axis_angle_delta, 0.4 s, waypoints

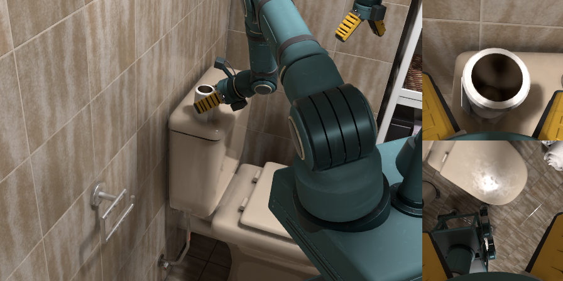R 563 -308 577, 0 0 -100, 0 -100 0, 87. L 681 80 390, 65 48 -59, 59 -80 0, 87. Camera -467 669 1145, 72 -39 -57, -43 -90 7

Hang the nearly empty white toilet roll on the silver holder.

right position: 0.0 0.0 0.0
left position: 1.1 0.8 -1.2; rotation: -0.20 -0.40 -0.89 0.1; gripper: 8.7
